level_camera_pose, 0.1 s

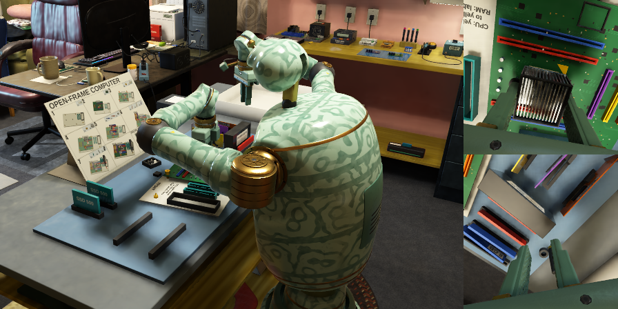R 62 593 1674, 0 100 0, -43 0 90, 26. L -75 696 1388, 0 100 0, 32 0 95, 52. Base. Camera 1595, 1 44 90, 100 -2 0
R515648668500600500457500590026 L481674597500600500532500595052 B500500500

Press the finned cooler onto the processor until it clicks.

L481676597500600500532500595042
